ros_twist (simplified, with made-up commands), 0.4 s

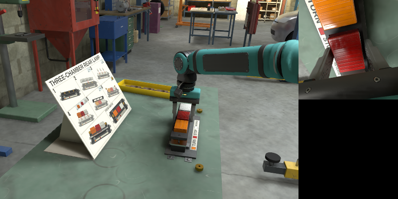R 288 -516 73, 0 0 -100, 92 -39 0, 57. Camera 604 386 546, -18 -90 -39, -98 18 3

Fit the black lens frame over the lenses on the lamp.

twist: {linear: {x: 0.000, y: 0.000, z: -0.017}, angular: {x: 0.00, y: 0.00, z: 0.00}}
gripper: {position: 0.047}
